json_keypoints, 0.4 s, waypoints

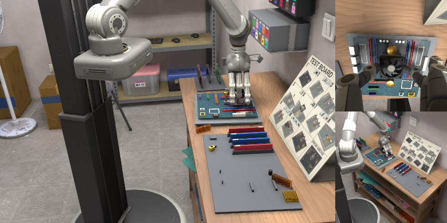R 480 287 88, 0 0 -100, 28 -96 0, 52, tips 0 -38 175, 30 104 173, 0 37 176, -30 96 175. Base. Camera 713 -1104 717, -33 83 -46, 94 34 -7
{"arm": {"points": [479.2, 286.1, 208.4, 469.5, 321.3, 88.5, 490.0, 252.0, 88.3], "thumb": [0.0, -38.4, 174.6], "index": [30.3, 104.4, 172.6], "middle": [0.0, 37.1, 176.3], "ring": [-30.3, 95.6, 175.5]}, "base": [0.0, 0.0, 0.000]}

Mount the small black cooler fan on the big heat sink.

{"arm": {"points": [478.8, 286.7, 189.4, 470.7, 314.0, 69.3, 487.4, 258.7, 69.5], "thumb": [0.0, -1.7, 161.3], "index": [30.3, 107.9, 170.0], "middle": [0.0, -17.2, 152.1], "ring": [-30.3, 95.3, 175.6]}}
